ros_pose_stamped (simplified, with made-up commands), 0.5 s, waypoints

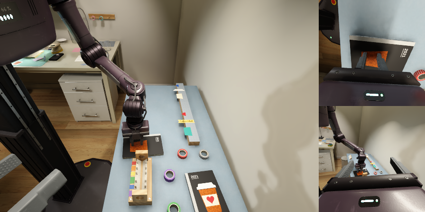R 360 -319 414, 27 96 -7, 92 -24 32, 110. L 392 42 25, 0 0 -100, 95 30 0, 30. Base. Camera 547 -402 628, -10 77 -63, 99 15 3
right_pose: {position: {x: 0.3600, y: -0.3192, z: 0.4142}, orientation: {x: -0.504, y: -0.529, z: -0.604, w: 0.319}}
right_gripper: {position: 0.1100}
left_pose: {position: {x: 0.3917, y: 0.0419, z: 0.0252}, orientation: {x: -0.593, y: -0.805, z: -0.001, w: 0.001}}
left_gripper: {position: 0.0302}
base: {forward: 0.0000, left: 0.0000, turn_left: 0.000}

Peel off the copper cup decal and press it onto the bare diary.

right_pose: {position: {x: 0.3634, y: -0.3197, z: 0.4136}, orientation: {x: -0.504, y: -0.529, z: -0.603, w: 0.319}}
left_pose: {position: {x: 0.4108, y: 0.0484, z: 0.0258}, orientation: {x: -0.591, y: -0.806, z: 0.001, w: 0.001}}
left_gripper: {position: 0.0294}
base: {forward: 0.0001, left: 0.0001, turn_left: 0.000}
